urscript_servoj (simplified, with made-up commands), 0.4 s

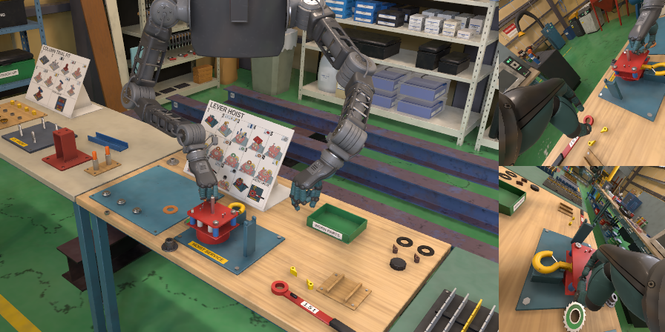R joints -1 24 -34 105 9 -55 18, 438 -102 89, 0 2 -100, 92 38 0, 4, tips 18 34 105, 18 63 107, 7 44 68, -10 41 61. L joints 63 25 -68 48 98 -60 -63, 667 165 215, -1 0 -100, -32 95 1, 17, tips 15 -25 125, 15 -70 125, 6 -43 74, -10 -40 66. Torso joints 605. Base. Camera 1833 -68 947, -88 6 -46, 6 100 2
right: servoj([-0.0103, 0.4188, -0.6020, 1.8396, 0.1583, -0.9567, 0.3220])
right: rq_move(244)
right: set_thumb([0.018, 0.034, 0.105])
right: set_index([0.018, 0.063, 0.107])
right: set_middle([0.007, 0.044, 0.068])
right: set_ring([-0.010, 0.041, 0.061])
left: servoj([1.0926, 0.4404, -1.1891, 0.8394, 1.7147, -1.0478, -1.0922])
left: rq_move(211)
left: set_thumb([0.015, -0.025, 0.125])
left: set_index([0.015, -0.070, 0.125])
left: set_middle([0.006, -0.043, 0.074])
left: set_ring([-0.010, -0.040, 0.066])
set_torso([0.605])
set_base([0.000, 0.000, 0.0000])

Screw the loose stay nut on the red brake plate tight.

right: servoj([-0.0730, 0.2044, -0.5948, 1.8167, -0.3834, -1.2267, 0.9505])
right: rq_move(255)
right: set_thumb([0.019, 0.040, 0.103])
right: set_index([0.019, 0.056, 0.105])
right: set_middle([0.007, 0.044, 0.065])
right: set_ring([-0.010, 0.042, 0.057])
left: servoj([1.0916, 0.4394, -1.1895, 0.8399, 1.7140, -1.0457, -1.0916])
left: set_index([0.015, -0.069, 0.125])
left: set_middle([0.006, -0.044, 0.074])
set_base([0.000, 0.000, 0.0002])
